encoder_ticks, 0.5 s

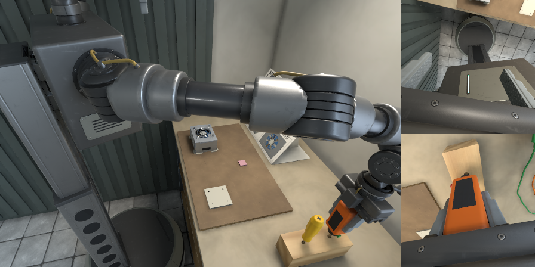R joints 100 52 -136 51 -73 31 -71, 489 -632 163, -16 6 -99, -35 -94 0, 42. L joints 169 14 -106 115 -46 70 -170, 270 59 593, 0 0 -100, -35 -94 0, 110. Torso joints 826. Base. Camera 1 -700 703, 42 66 -62, 85 -53 1
3190,2635,504,2627,1213,2406,1236,42,3966,2204,848,3355,1525,2840,111,110,826,0,0,2048

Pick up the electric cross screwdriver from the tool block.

3254,2638,492,2640,1157,2407,1216,30,3967,2207,849,3358,1525,2839,112,110,826,0,0,2048
